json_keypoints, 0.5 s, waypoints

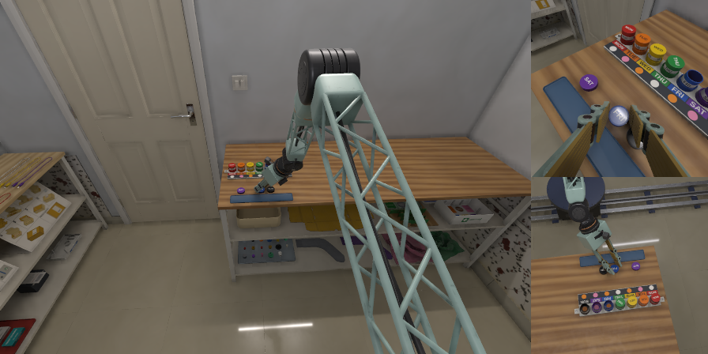R 1032 166 32, 43 38 -82, 65 -76 0, 42. Camera 66 205 870, 78 -5 -62, -6 -100 0
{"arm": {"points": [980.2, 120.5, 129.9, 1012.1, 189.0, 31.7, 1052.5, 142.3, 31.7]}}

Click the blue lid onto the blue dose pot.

{"arm": {"points": [1111.6, 78.3, 184.5, 1139.4, 146.9, 86.6, 1177.5, 111.9, 86.5]}}
